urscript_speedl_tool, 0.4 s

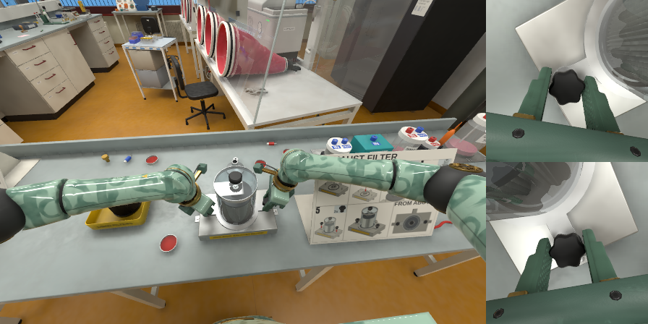R 81 545 332, -29 96 4, 14 0 99, 34. L -127 544 313, 16 96 24, 83 0 -56, 34. Base. Camera 618, 0 72 70, 100 0 0

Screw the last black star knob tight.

speedl(in_tool([-0.001, 0.000, 0.000, -0.38, 0.01, 1.23]), a=5) # right
rq_move(191) # right
speedl(in_tool([0.000, 0.002, -0.001, -0.53, -0.02, 1.70]), a=5) # left
rq_move(193) # left
set_base([0.000, 0.000, 0.000])
